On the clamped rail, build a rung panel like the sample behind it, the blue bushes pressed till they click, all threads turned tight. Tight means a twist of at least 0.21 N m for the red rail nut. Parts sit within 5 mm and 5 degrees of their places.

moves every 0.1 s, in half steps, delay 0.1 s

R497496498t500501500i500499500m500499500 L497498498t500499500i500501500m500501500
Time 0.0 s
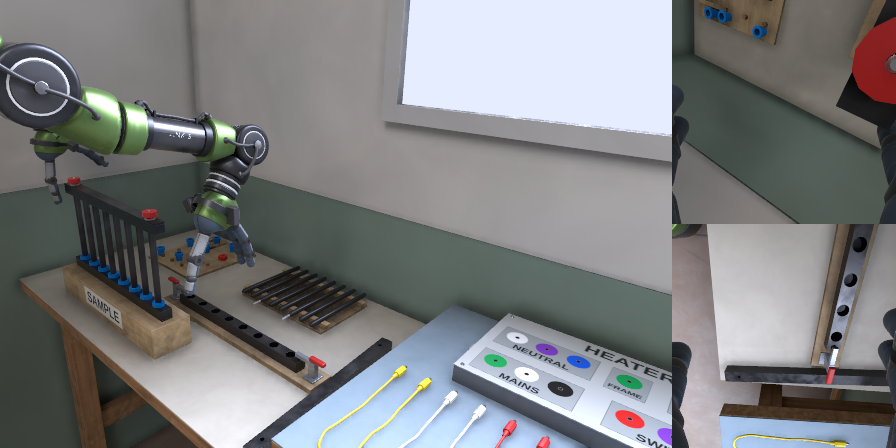C520 R451599453500600500551500586126t500425646i512574647m488574647e402514410 L340585554524588541455548424126t500575645i512426647m488426647e290522470

R493510492505500497500t500509500i500491500m500491500 L479496504504506501500t500491500i500509500m500509500
R484528485515500491500t500512500i500488500m500488500 L449492513512514504500t500488500i500512500m500512500
R471538482524500486500t500511500i500489500m500489500 L412492518519520508500t500489500i500511500m500511500
R460532486533500480500t500510499i500490499m500490499 L388492516527526508500t500489500i500511500m500511500
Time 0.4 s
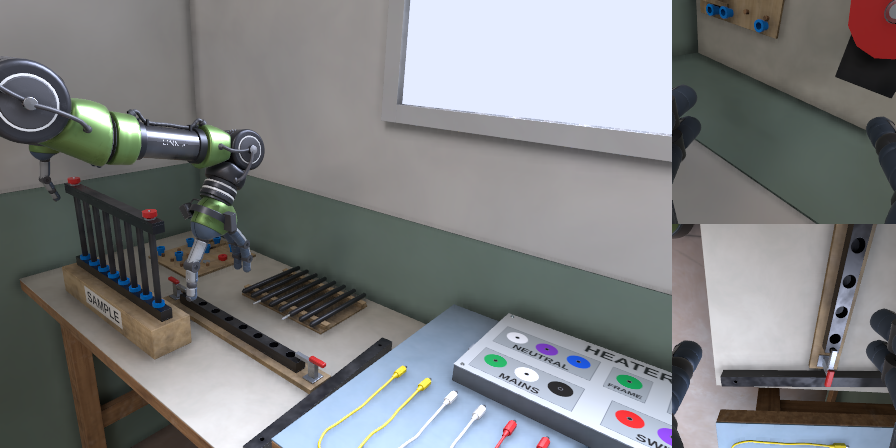C520 R450602452503600505551494586111t500435646i512563647m488563647e400519407 L335584556525586543451550429112t500565646i512436647m488436647e288524469

R450512496536500477500t500511500i500489500m500489500 L386494497532524505500t500489500i500511500m500511500
R442490506537500476500t500511500i500489500m500489500 L398494468537520498500t500489500i500511500m500511500
R439466510537500476500t500512500i500488500m500488500 L430490437535510487500t500489500i500511500m500511500
R434448507539500477500t500511500i500489500m500489500 L468486414533502475500t500489500i500511500m500511500
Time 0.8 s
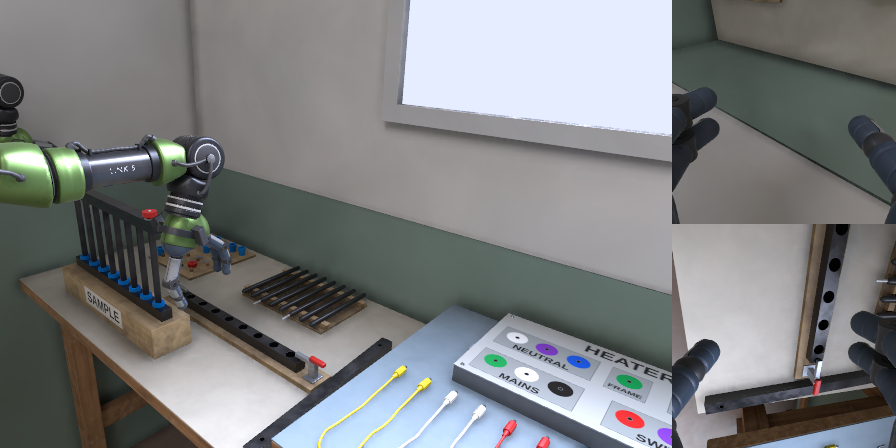C520 R441604453517595526548469582086t500448646i512551647m488551647e384535391 L316583555531577556441562448087t500553646i512449647m488449647e276535456

R429432500539500477500t500511500i500489500m500489500 L501478402526494467500t500489500i500511500m500511500
R425420492540498478500t500511500i500488500m500488500 L517474397520490462500t500489500i500511500m500511500
R423414485540498478500t500512500i500488500m500488500 L519466395516490460500t500489500i500512500m500512500
R424414481539498480500t500512500i500488500m500488500 L511462395518490458500t500488500i500512500m500512500
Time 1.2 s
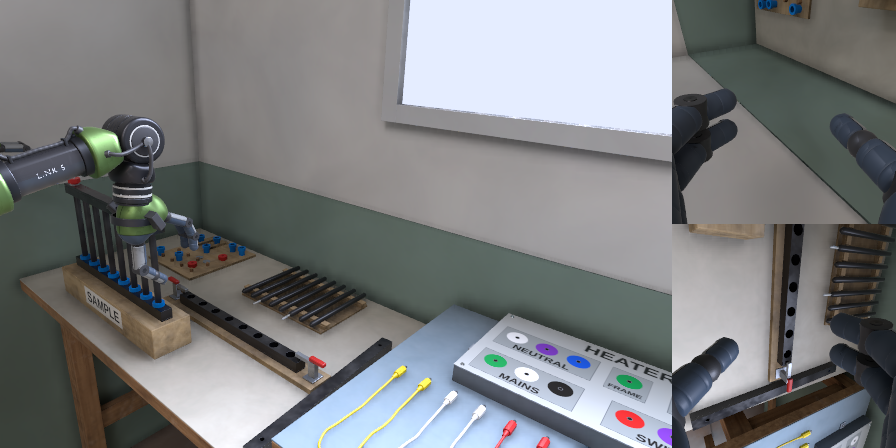C520 R429591453529583548542444572059t500461646i512537647m488537647e367544375 L316579538543560568457579457061t500539646i512462647m488462647e265545432

R429416477539498480500t500512500i500488500m500488500 L502454397521490460500t500488500i500512500m500512500
R436422475539500480500t500506499i500495499m500495499 L492448400524490460500t500494499i500504499m500504499
R443428476540500478500t500520494i500484496m500484496 L481440404528492464500t500481494i500515496m500515496
R450432476540500478500t500505499i500496499m500496499 L473434408530492468500t500496499i500503499m500503499
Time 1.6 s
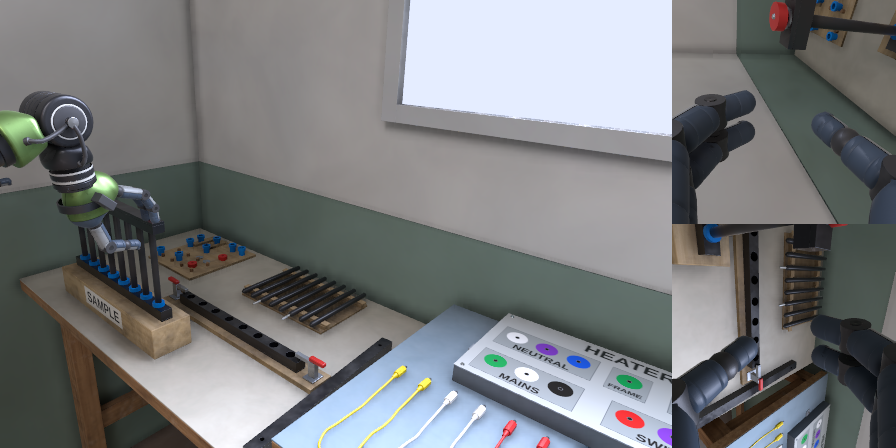C520 R417576450539565566533424556035t500473645i512526646m488526646e352547358 L316570520550539577481592466037t500527645i512473646m488473646e255547409

R459436475539500477500t500516495i500487497m500487497 L465428412535494472500t500484495i500512497m500512497
R461440475539500477500t500493503i500504502m500504502 L460424418539494477500t500504503i500497502m500497502
R467444474539500477500 L455418421542496479500t500505503i500498502m500498502
R470446474539502477500 L455412424542496482500t500509503
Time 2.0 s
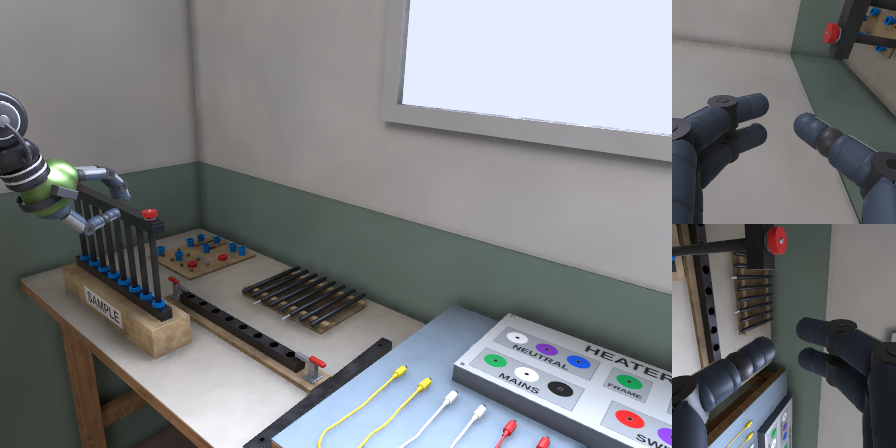C520 R409565446546541578521409536019t500483644i512518645m488518645e340544341 L310556504551512585498599486020t500517644i512480645m488480645e242541386

R469444471539502477500t500496501 L455408424541498484500
R469440468537500476500 L458406427540500485500
R467434464537500476500 L464414436535500487500
R467426461539500477500 L472428448529500489500
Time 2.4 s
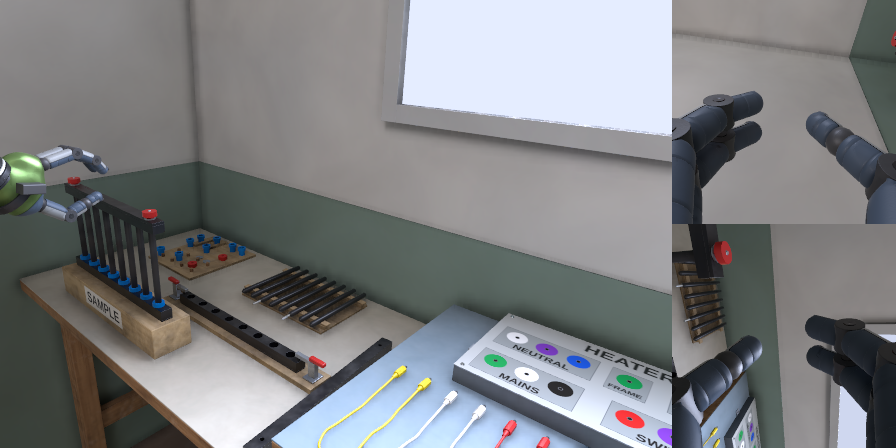C520 R404553441551515585507401513030t500476646i512523647m488523647e331538326 L302539491550486585509599511030t500524646i512477647m488477647e231530368

R465422457540500478500 L482452465519500492500
R462418455540498478500
R465422457534498479500
R470432464528498484500 L502500501
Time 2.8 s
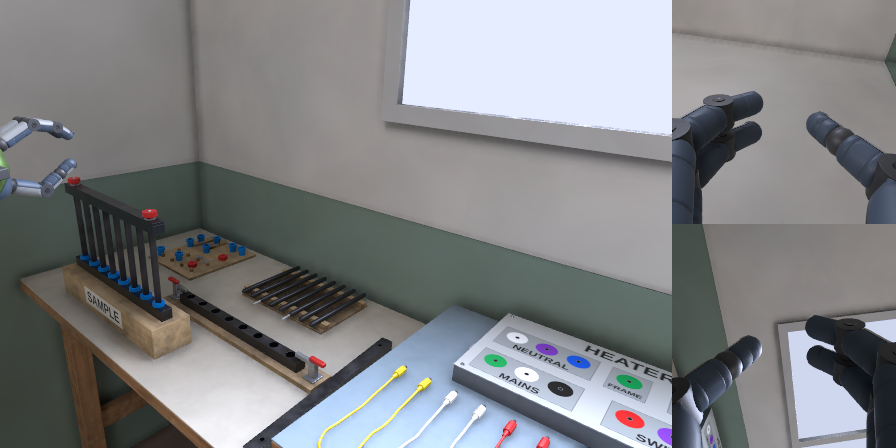C520 R397539433551487585493401489030t500476646i512523647m488523647e323529312 L299531485549475583513597521030t500524646i512477647m488477647e225523361

R480454477519500489500
R490476487 L502500501
R497492498504500498500
hold
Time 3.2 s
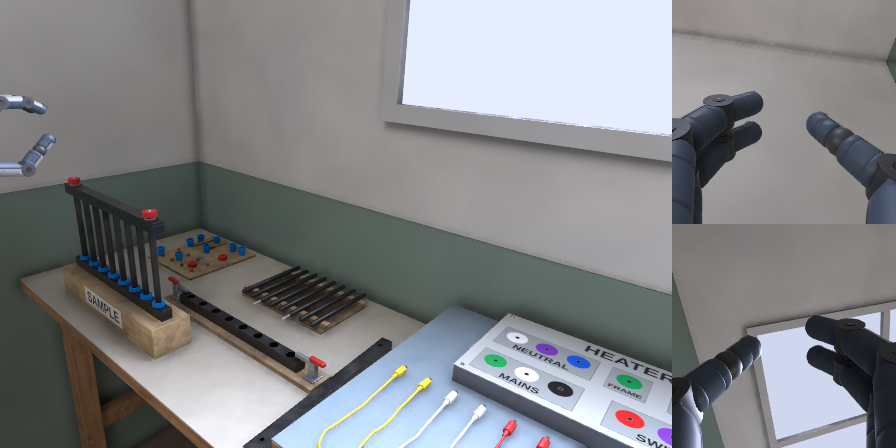C520 R394530428549475583487403479030t500476646i512523647m488523647e321522304 L299531485549475583513597522030t500524646i512477647m488477647e225523361

hold
hold
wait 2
B505501496
B512503490
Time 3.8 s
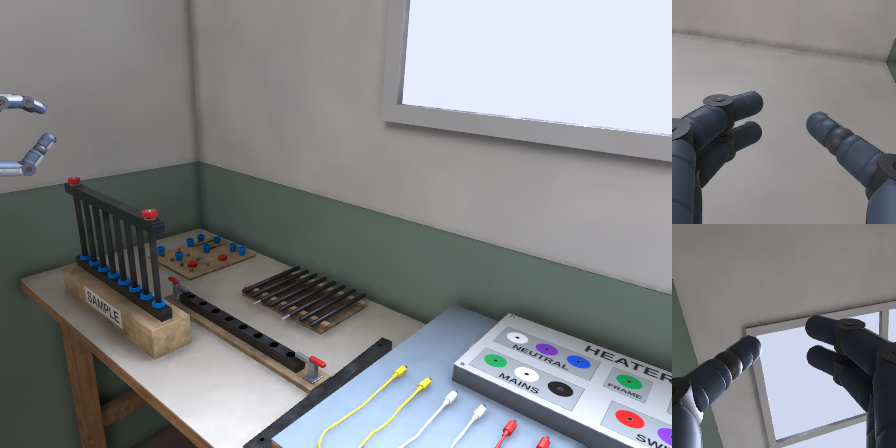C520 R394530429549475583487403479030t500476646i512523647m488523647e321522304 L299531485549475583513597522030t500524646i512477647m488477647e225523361

R502502504 B521505483
R504504511500500500500 B529506477
B537507471
B544508466
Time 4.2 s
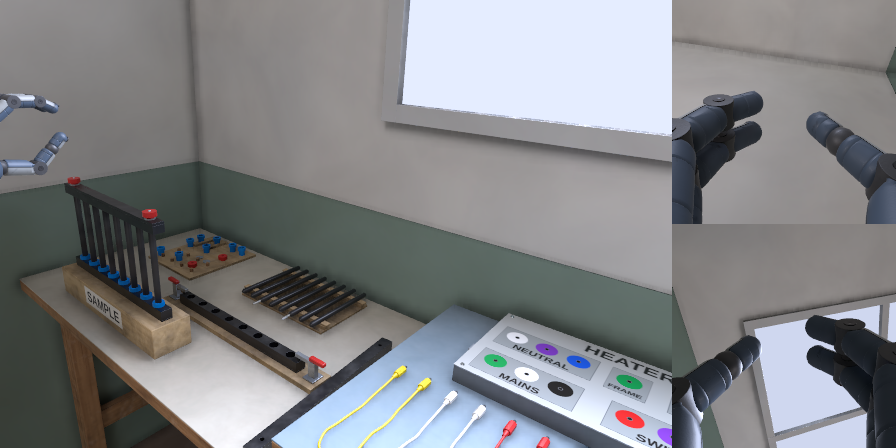C520 R399530431553475581486403479030t500476646i512523647m488523647e320523311 L307530491553475581514597521030t500524646i512477647m488477647e228523373

R502500504 B550510461
B555511456
B559511452
B563511450
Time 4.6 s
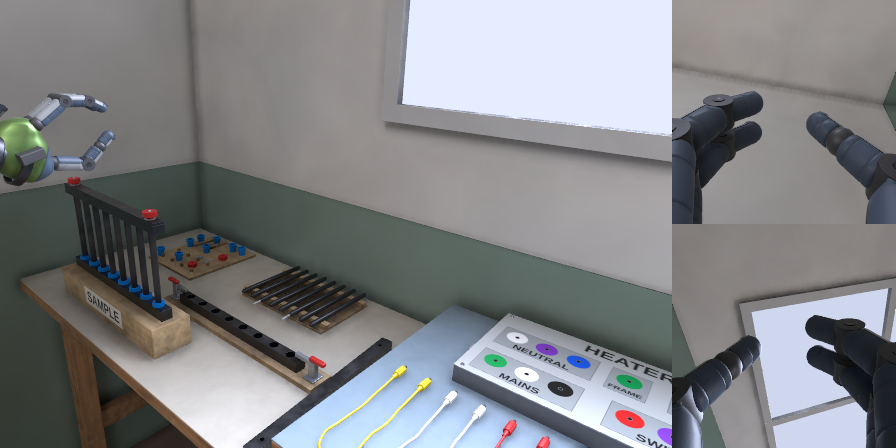C520 R413530439562475574484403480030t500476646i512523647m488523647e321522329 L329530511562475574516597519030t500524646i512477647m488477647e236523401

B566511448
B568512446
B569512445
B569512445
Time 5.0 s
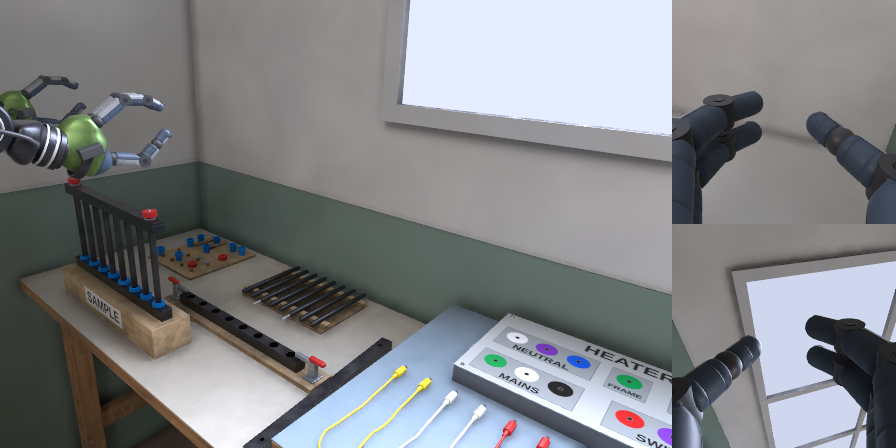C520 R433530447573475563481403483030t500476646i512523647m488523647e325522352 L361530530573475563519597516030t500524646i512477647m488477647e253523436

B567512446
B565512448
B561511451
B557510455
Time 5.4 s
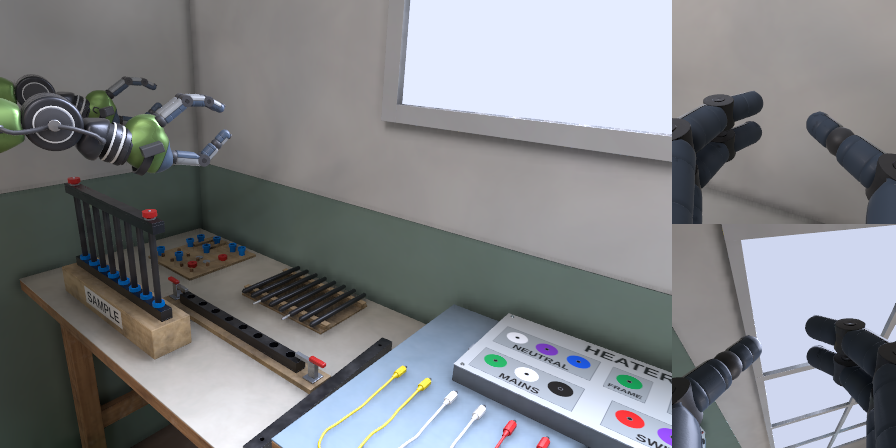C520 R456530451583475550478403487030t500476646i512523647m488523647e333522375 L399531546583475551522597513030t500524646i512477647m488477647e275523470

B552510459
B546509463
B539508468
B532507474
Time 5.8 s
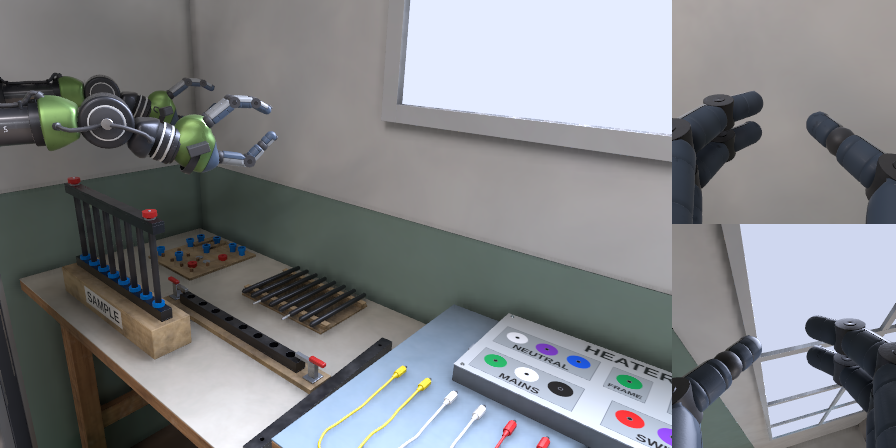C520 R474531452588475539477403490030t500476646i512523647m488523647e342522392 L430531553588475540523597510030t500524646i512477647m488477647e297523494

B525505480
B517503487
B508502493
hold
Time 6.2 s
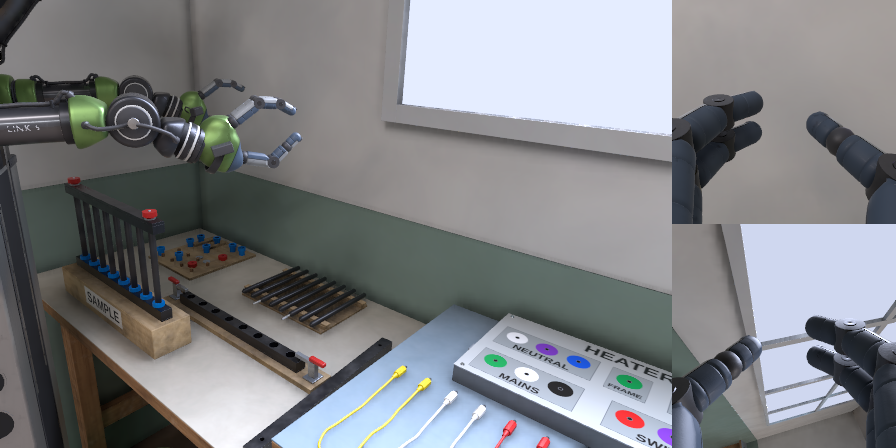C520 R483531451591475534476403491030t500476646i512523647m488523647e347522400 L445531555591475534523597508030t500524646i512477647m488477647e309523504

hold
hold
hold
hold
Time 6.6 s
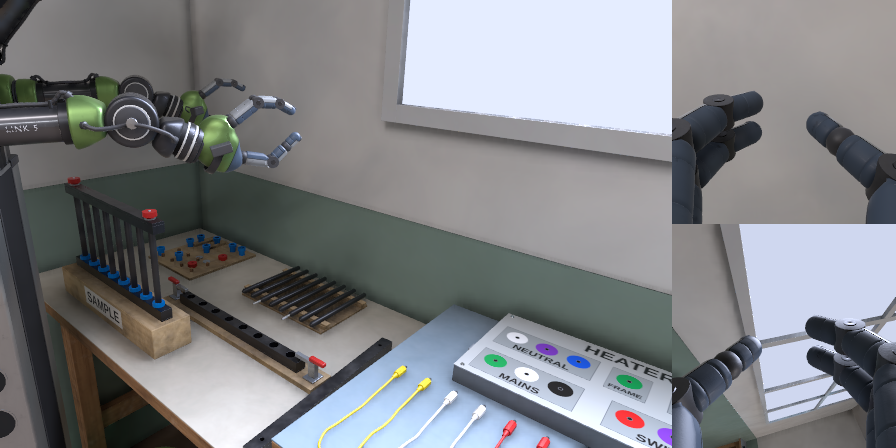C520 R482530450591474533476403491030t500476646i512523647m488523647e347522401 L444530554591475533524597509030t500524646i512477647m488477647e309523505

hold
E510503
E535511
E569521
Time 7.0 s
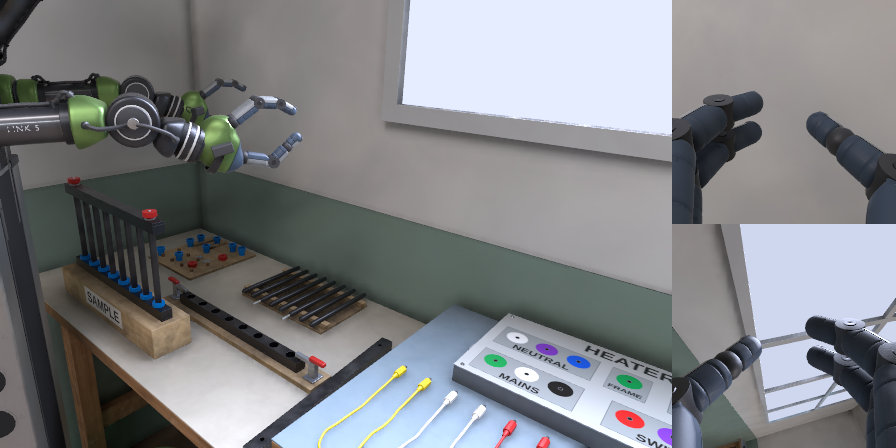C520 R483531451591475533476403491030t500476646i512523647m488523647e347522401 L445531554591475533524597509030t500524646i512477647m488477647e309523505

E597529
E611533
E604531
E578524
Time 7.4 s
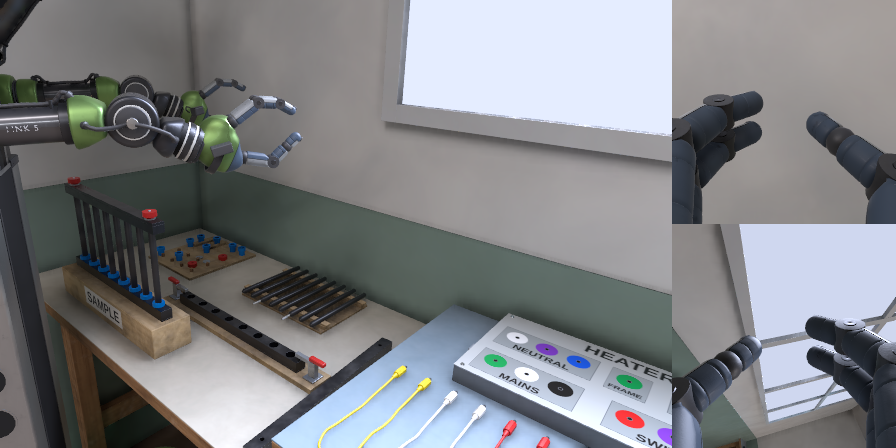C520 R483530450591475533476403491030t500476646i512523647m488523647e347522401 L445530554591475533524597509030t500524646i512477647m488477647e309523505

hold
hold
hold
hold
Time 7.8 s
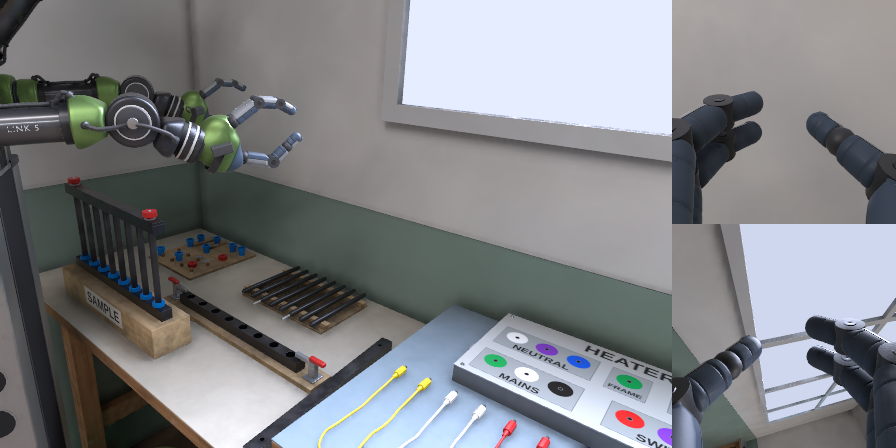C520 R483530451591475533476403491030t500476646i512523647m488523647e347522401 L445531554591475533524597509030t500524646i512477647m488477647e309523505

hold
hold
hold
L508532506498500510500
L516564512494498523500
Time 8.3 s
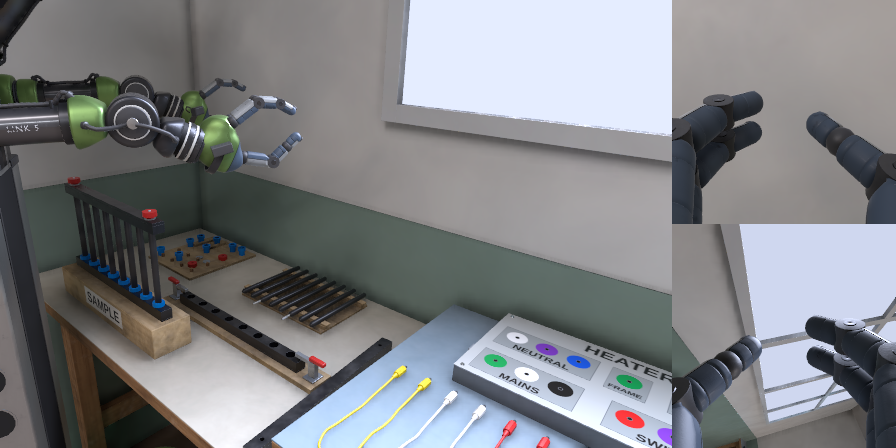C520 R483530451591475533476403491030t500476646i512523647m488523647e347522401 L445531554591475533523597509030t500524646i512477647m488477647e309523505

L522596518490496532500
L523612519488496538500
L522620521486496541500
L518620520486496544500
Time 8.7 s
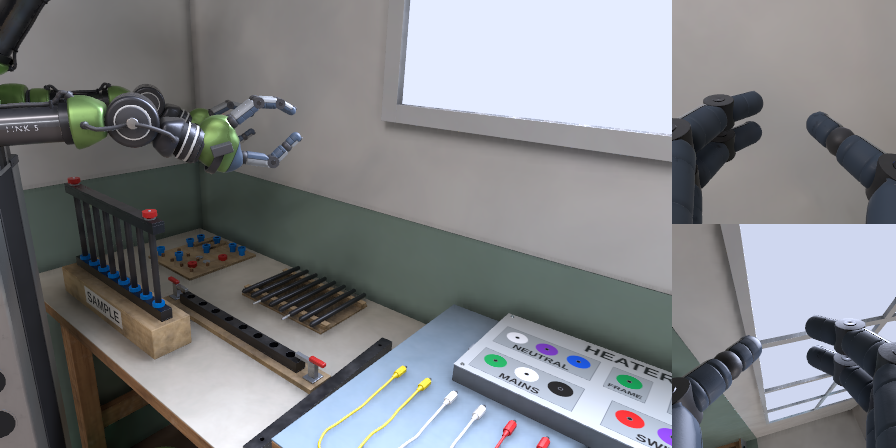C520 R483530450591475533476403491030t500476646i512523647m488523647e347522401 L449548557593495536504600503030t500524646i512477647m488477647e315527506

L511618520485494546500
L505614521485494546500
L499610526488494545500
L491606530488494545500
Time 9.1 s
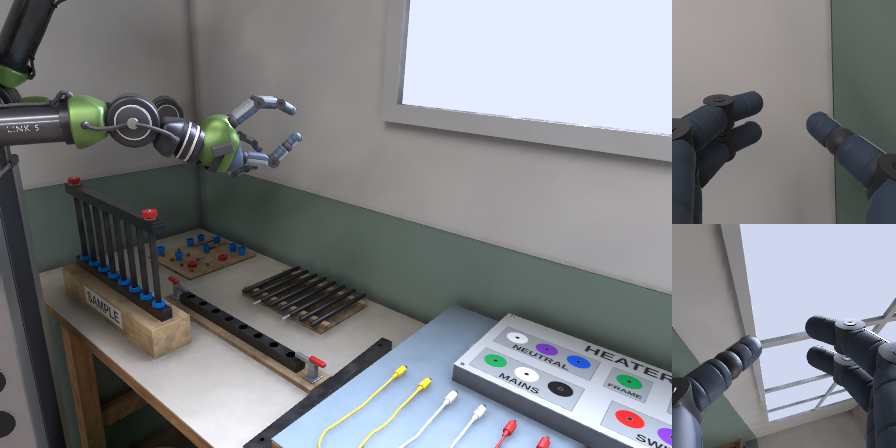C520 R483530451591475533476403491030t500476646i512523647m488523647e347522401 L450570561589524538477597494030t500524646i512477647m488477647e324533509

L485602536491492545500
L477598540491492545500
L469594544491492545500
L460590550491490545500
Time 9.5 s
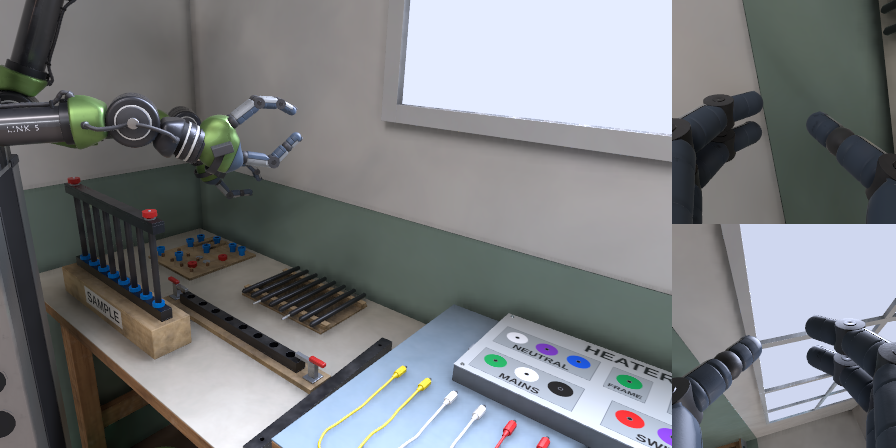C520 R483530451591475533476403491030t500476646i512523647m488523647e347522401 L447590567577549540452587487030t500524646i512477647m488477647e334539510

L451586556491490545500
L443582560491490545500
L431578564489490544500
L422574565487488542500
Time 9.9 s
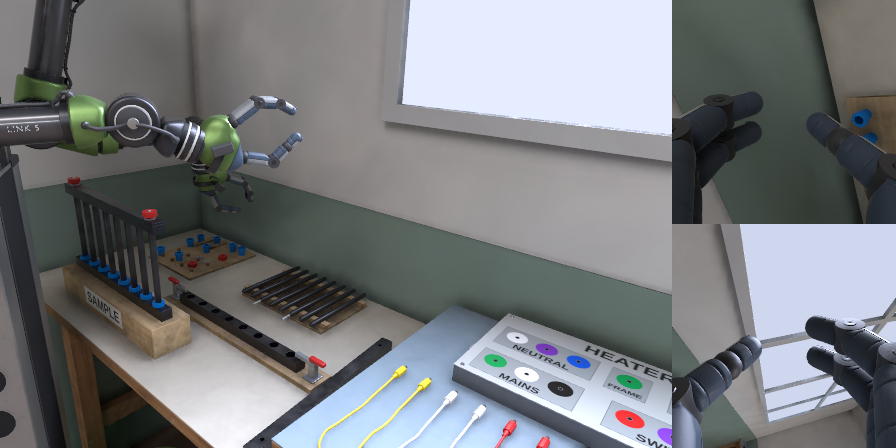C520 R483530451591475533476403491030t500476646i512523647m488523647e347522401 L437606578559570540431569479030t500524646i512477647m488477647e345542511

L414568564486488541500
L407564559485488538500
L400558555484490537500
L395554548481490533500
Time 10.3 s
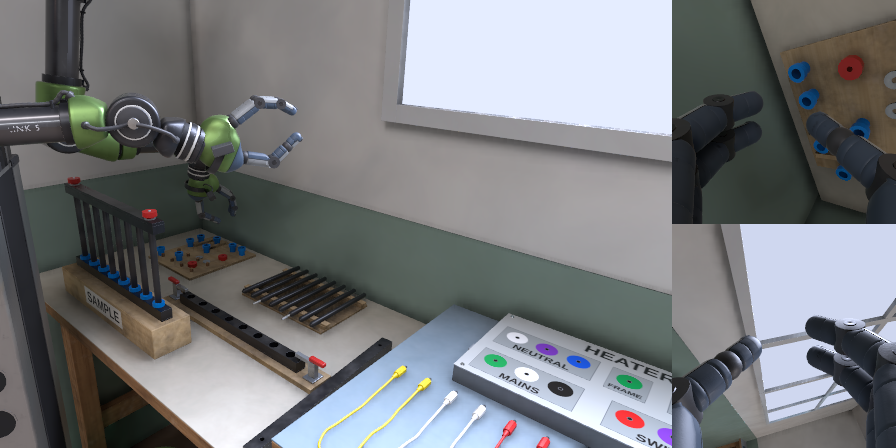C520 R483531451591475533476403491030t500476646i512523647m488523647e347522401 L421619589537586536418548468030t500524646i512477647m488477647e355545513

L388550541480488532500
L384546533477488530500
L381542524473488528500
L378538514469486527500
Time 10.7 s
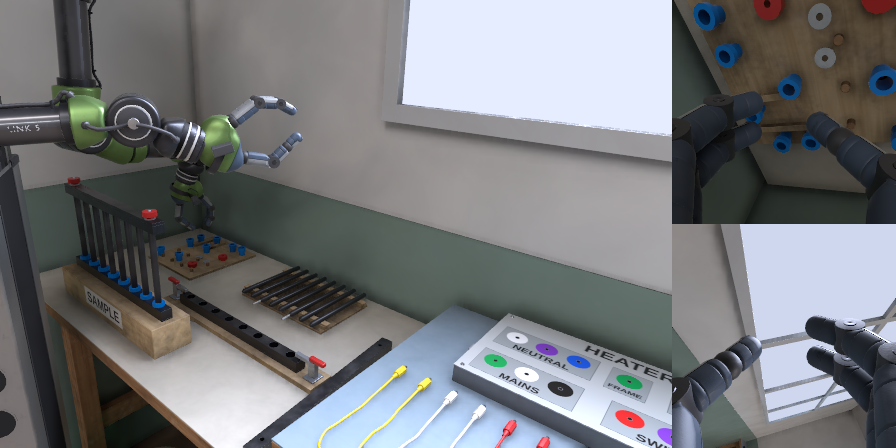C520 R483530451591475533476403491030t500476646i512523647m488523647e347522401 L400628596518595525414527457030t500524646i512477647m488477647e363546517

L376534503466486525500
L381532495466486520500
L410540493474488516500
L443546491483492510500
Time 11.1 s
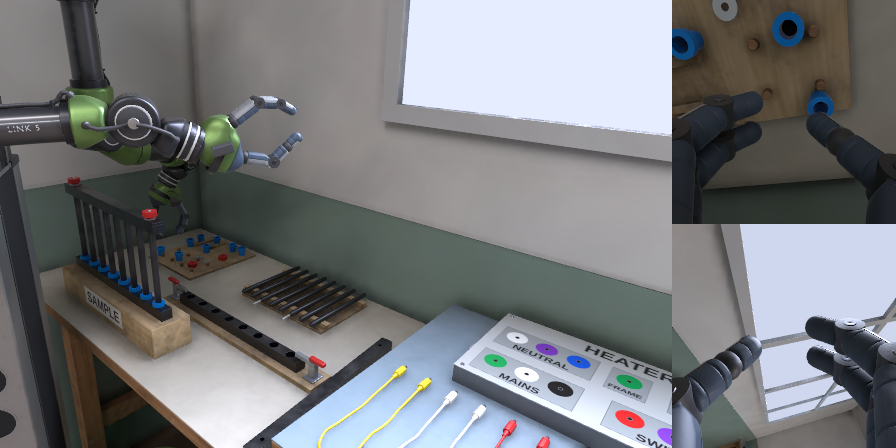C520 R483530451591475533476403491030t500476646i512523647m488523647e347522401 L378635596503600505415505447030t500524646i512477647m488477647e368547525

L473536496
L491518496
hold
hold
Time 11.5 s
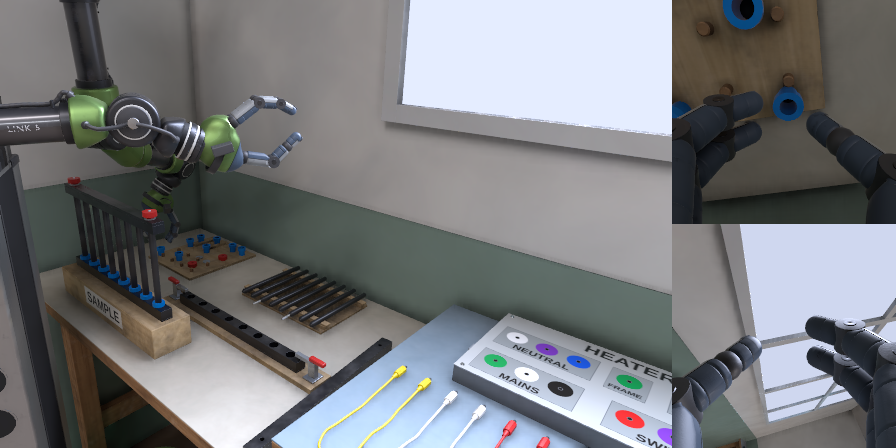C520 R483530451591475533476403491030t500476646i512523647m488523647e347522401 L373640595500600500417500445030t500524646i512477647m488477647e370547530

hold
L495516497
L492530494
L493538495
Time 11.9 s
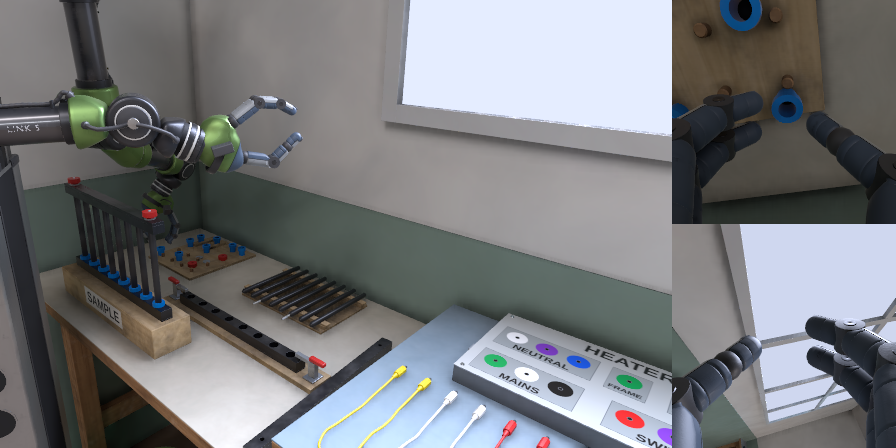C520 R483530451591475533476403491030t500476646i512523647m488523647e347522401 L373642595500600500417500445030t500524646i512477647m488477647e370547530

L497534498
L498522499
L500510500
hold
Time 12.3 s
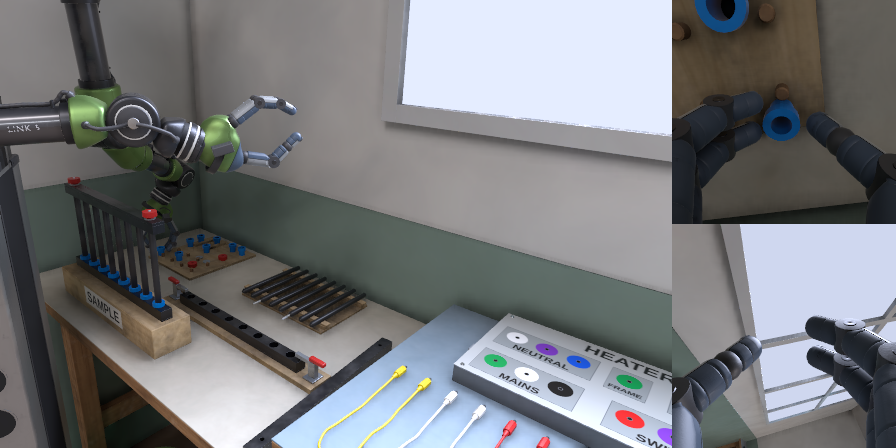C520 R483530451591475533476403491030t500476646i512523647m488523647e347522401 L372647594500600500417500445030t500524646i512477647m488477647e370547533

hold
L500500497
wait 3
L500498497
hold
hold
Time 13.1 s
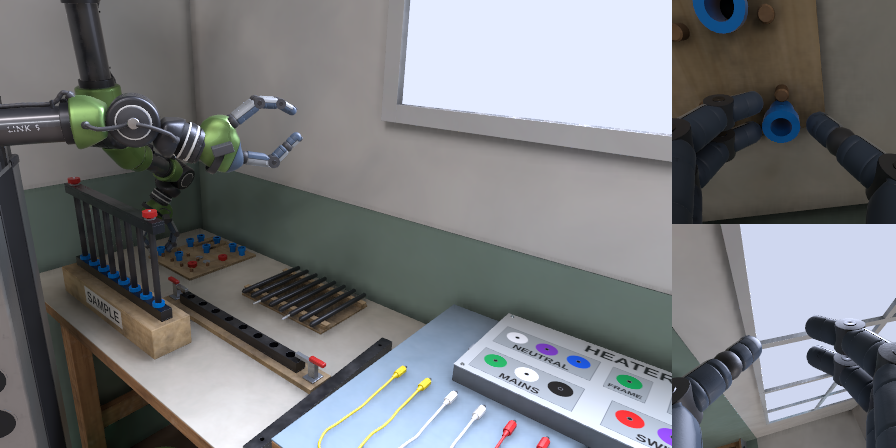C520 R483530451591475533476403491030t500476646i512523647m488523647e347522401 L372648594500600500417500445030t500524646i512477647m488477647e370547533

hold
Lt500496500i500505500m500505500
Lt500491500i500508500m500508500
Lt500492498i500506498m500506498
Lt500498500i500503500m500503500
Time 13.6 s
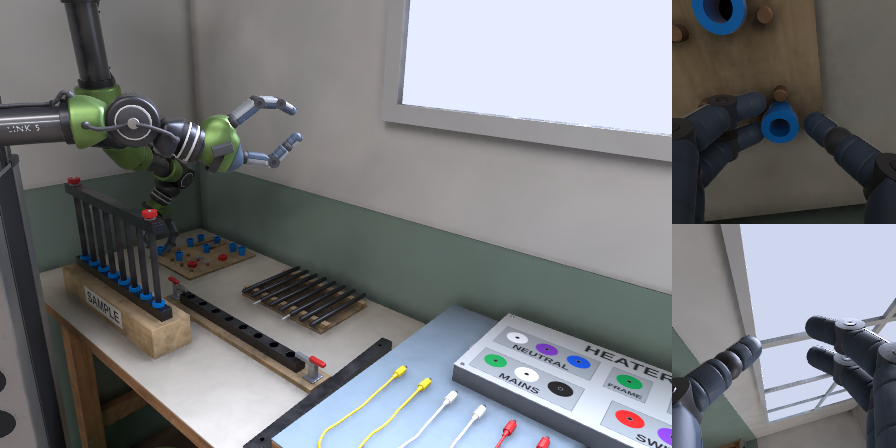C520 R483530451591475533476403491030t500476646i512523647m488523647e347522401 L372648594500600500417500445023t500521646i512481647m488481647e370547532

Lt500496499i500503499m500504499
Lt500485494i500511496m500513496
Lt500475488i500519492m500521492
Lt500479490i500516493m500519492
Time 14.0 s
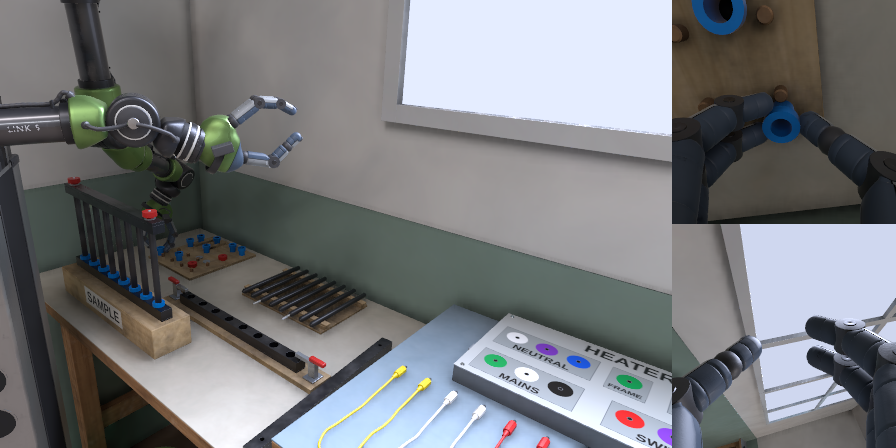C520 R483530451591475533476403491030t500476646i512523647m488523647e347522401 L372648594500600500417500445016t500517645i512485646m488483647e370547532

L498496499t500482492i500514495m500518493
L500470500t500483493
L505440496
L529424486502502497500
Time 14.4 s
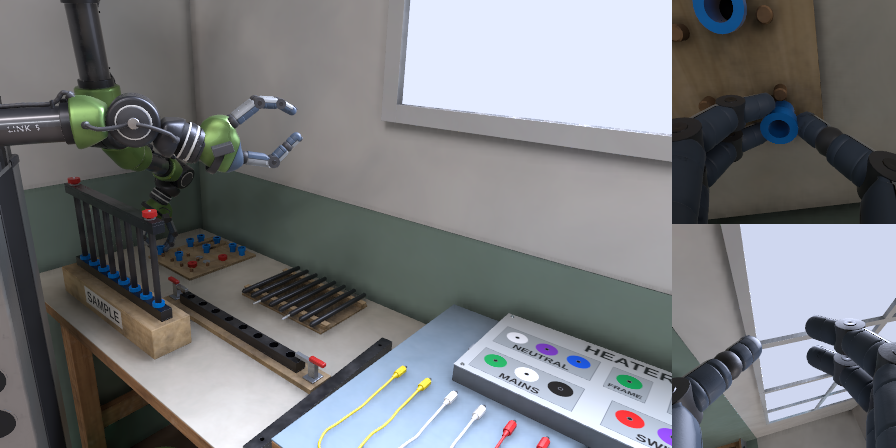C520 R483530451591475533476403491030t500476646i512523647m488523647e347522401 L372646594500600500417500445014t500515644i512485646m488483647e370547532

L557426471506506492500t500482492i500515494m500519492
L581442454508510489500t500479490i500518493m500521491
L595458442509512487500t500476488i500520491m500523489
L595468430509514484500t500475487i500520491m500524489
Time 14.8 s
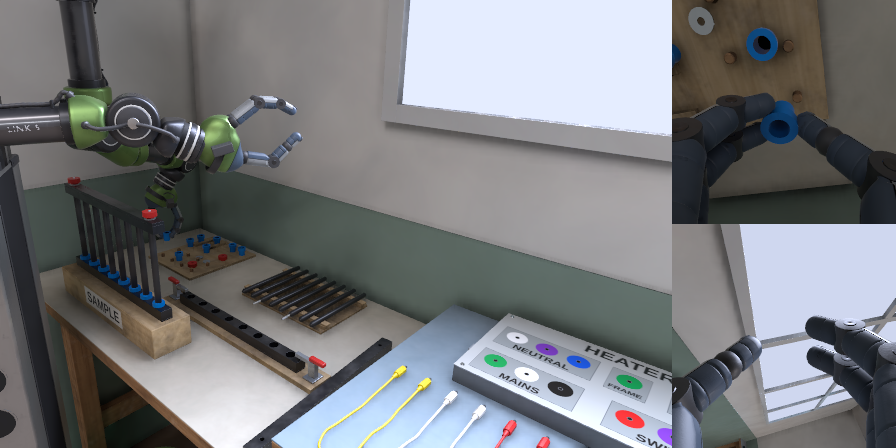C520 R483530451591475533476403491030t500476646i512523647m488523647e347522401 L381633590503600503415505447014t500516644i512486646m488483647e367547522

L593472424507514483500
L589474418504514483500
L585476413503512485500
L582482408502508487500
